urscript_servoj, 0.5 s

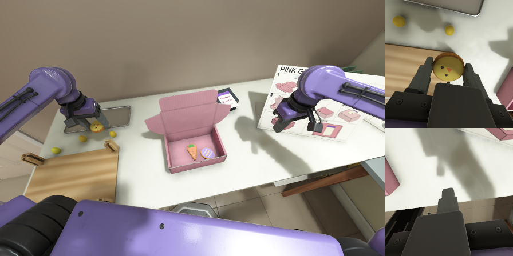R joints 130 62 54 114 -43 -100 56, 454 -272 172, -1 0 -100, 35 -94 0, 0. L joints 138 96 50 119 -49 -121 83, 395 425 151, 1 0 -100, 29 -96 0, 57. Torso joints 714. Base. Head 7 56. Camera 120 9 617, 55 7 -83, 12 -99 0
servoj([2.2615, 1.0798, 0.9341, 1.9977, -0.7576, -1.7373, 0.9712]) # right
rq_move(255) # right
servoj([2.4009, 1.6713, 0.8699, 2.0790, -0.8572, -2.1143, 1.4505]) # left
rq_move(100) # left
set_torso([0.714])
set_base([0.000, 0.000, 0.0000])
set_head([0.1252, 0.9836])

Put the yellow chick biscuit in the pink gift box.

servoj([2.2609, 1.0803, 0.9341, 1.9973, -0.7587, -1.7363, 0.9701]) # right
servoj([2.3926, 1.5555, 0.8777, 2.4215, -0.7978, -2.0167, 1.5705]) # left
rq_move(106) # left
set_base([0.000, 0.000, 0.0002])
